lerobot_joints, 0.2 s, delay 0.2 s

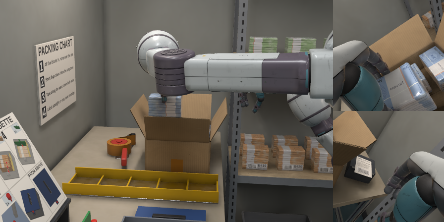R joints 6 21 41 139 21 -93 9, 439 -552 206, 20 -13 -97, 85 -47 24, 40, tips 21 28 153, 30 88 155, 6 88 154. L joints 99 7 -83 72 92 -59 -12, 733 -266 283, -1 1 -100, -26 97 1, 72, tips 21 -11 153, 30 -103 155, 6 -104 155. Torso joints 541. Base. Camera 107 1297 660, 36 -90 -25, -93 -37 1
{"right_j1.pos": 6.4, "right_j2.pos": 20.6, "right_j3.pos": 40.7, "right_j4.pos": 138.6, "right_j5.pos": 21.0, "right_j6.pos": -92.6, "right_j7.pos": 9.2, "right_grip.pos": 34, "right_thumb_x.pos": 21.4, "right_thumb_y.pos": 27.9, "right_thumb_z.pos": 153.2, "right_index_x.pos": 29.7, "right_index_y.pos": 88.4, "right_index_z.pos": 154.9, "right_middle_x.pos": 5.9, "right_middle_y.pos": 88.5, "right_middle_z.pos": 154.5, "left_j1.pos": 98.9, "left_j2.pos": 6.7, "left_j3.pos": -83.1, "left_j4.pos": 72.0, "left_j5.pos": 91.6, "left_j6.pos": -59.1, "left_j7.pos": -11.8, "left_grip.pos": 61, "left_thumb_x.pos": 20.7, "left_thumb_y.pos": -11.1, "left_thumb_z.pos": 153.2, "left_index_x.pos": 30.1, "left_index_y.pos": -103.2, "left_index_z.pos": 154.7, "left_middle_x.pos": 5.9, "left_middle_y.pos": -104.0, "left_middle_z.pos": 154.7, "t1.pos": 541.4, "forward.pos": 0.0, "left.pos": 0.0, "turn_left.pos": 0.0}

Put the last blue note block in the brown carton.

{"right_j1.pos": 6.2, "right_j2.pos": 20.5, "right_j3.pos": 40.7, "right_j4.pos": 138.6, "right_j5.pos": 21.0, "right_j6.pos": -92.5, "right_j7.pos": 9.1, "right_grip.pos": 34, "right_thumb_x.pos": 21.4, "right_thumb_y.pos": 28.0, "right_thumb_z.pos": 153.2, "right_index_x.pos": 29.7, "right_index_y.pos": 87.7, "right_index_z.pos": 155.0, "right_middle_x.pos": 5.9, "right_middle_y.pos": 88.5, "right_middle_z.pos": 154.5, "left_j1.pos": 97.6, "left_j2.pos": 6.2, "left_j3.pos": -84.0, "left_j4.pos": 71.6, "left_j5.pos": 90.4, "left_j6.pos": -57.6, "left_j7.pos": -11.7, "left_grip.pos": 48, "left_thumb_x.pos": 22.5, "left_thumb_y.pos": -39.1, "left_thumb_z.pos": 150.2, "left_index_x.pos": 29.7, "left_index_y.pos": -84.9, "left_index_z.pos": 153.5, "left_middle_x.pos": 5.5, "left_middle_y.pos": -94.6, "left_middle_z.pos": 153.3, "t1.pos": 542.1, "forward.pos": 0.1, "left.pos": -0.1, "turn_left.pos": 0.0}
